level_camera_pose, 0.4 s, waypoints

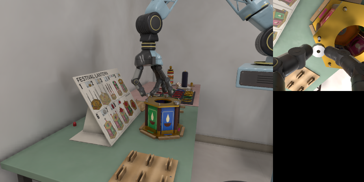R 49 167 755, 0 100 1, 96 0 28, 19, tips 0 -22 175, 30 94 177, 0 20 178, -30 95 177. Camera 357, 0 21 98, 100 0 0
R512542439500600501596500528019t500500500i500500500m500500500r500500500

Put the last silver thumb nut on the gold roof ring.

R512543440500600501596500527005t500508497i500501500m500489496
